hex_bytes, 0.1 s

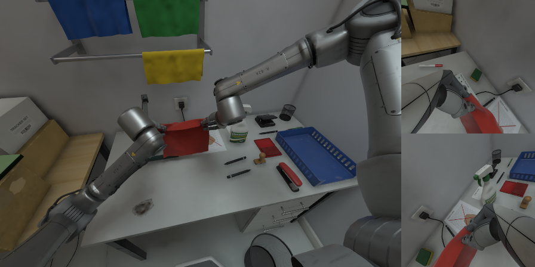R 16 427 525, -73 59 35, 66 49 56, 0, tips 18 46 135, 25 55 136, 7 50 135, -11 52 132. L -168 427 487, 52 59 61, 84 -49 -25, 0, tips 17 -43 135, 26 -52 135, 7 -51 135, -11 -51 132. Base. Head -11 43. Camera 1412, 0 68 73, 100 0 0

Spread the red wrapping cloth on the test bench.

800800800800800800FFF800800800800800800800800800800800800800800800800800800FFF800800800800800800800800800800800800800800800800800
